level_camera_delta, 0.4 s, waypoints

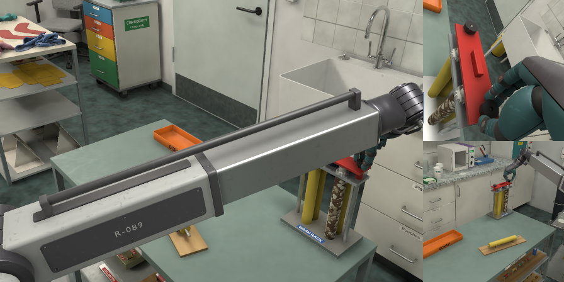R 378 543 879, 0 100 0, -3 0 100, 20, tips 16 30 122, 23 64 122, 7 65 123, -8 29 64, -17 31 57. Base. Camera 818, 1 49 87, 100 -2 0

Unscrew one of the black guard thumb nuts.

R500499500500522500505t500498500i500502500m499502500r500500499l501500500 B500500500
